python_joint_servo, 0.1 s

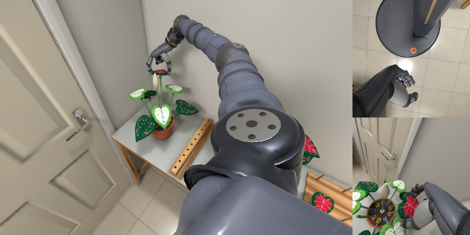R joints 67 67 -60 42 109 -75 -50, 543 -596 1177, -13 14 -98, 92 39 -6, 68, tips 15 6 125, 24 89 125, 6 89 125, -10 43 57, -22 42 52. L joints -6 9 -99 12 39 -13 17, -96 308 594, -61 52 -59, -40 44 80, 21, tips 15 -29 124, 21 -64 125, 4 -65 125, -12 -65 122, -28 -67 109. Torso joints 927. Base. Head -56 49. Camera 94 -65 1636, 37 -55 -75, -83 -56 0
right.servo_j([1.172, 1.164, -1.043, 0.739, 1.910, -1.312, -0.873])
right.gripper.move(0.068)
right.move_thumb(0.015, 0.006, 0.125)
right.move_index(0.024, 0.089, 0.125)
right.move_middle(0.006, 0.089, 0.125)
right.move_ring(-0.010, 0.043, 0.057)
right.move_little(-0.022, 0.042, 0.052)
left.servo_j([-0.107, 0.158, -1.728, 0.204, 0.681, -0.227, 0.300])
left.gripper.move(0.021)
left.move_thumb(0.015, -0.029, 0.124)
left.move_index(0.021, -0.064, 0.125)
left.move_middle(0.004, -0.065, 0.125)
left.move_ring(-0.012, -0.065, 0.122)
left.move_little(-0.028, -0.067, 0.109)
torso.move(0.927)
base.move(0.000, 0.000, 0.000)
head.move(-0.978, 0.849)

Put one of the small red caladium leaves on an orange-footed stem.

right.servo_j([1.163, 1.165, -1.042, 0.743, 1.914, -1.307, -0.875])
right.gripper.move(0.053)
right.move_thumb(0.015, 0.014, 0.125)
right.move_index(0.023, 0.084, 0.125)
right.move_middle(0.006, 0.085, 0.125)
right.move_little(-0.021, 0.041, 0.052)
left.move_thumb(0.015, -0.029, 0.125)
left.move_middle(0.004, -0.065, 0.126)
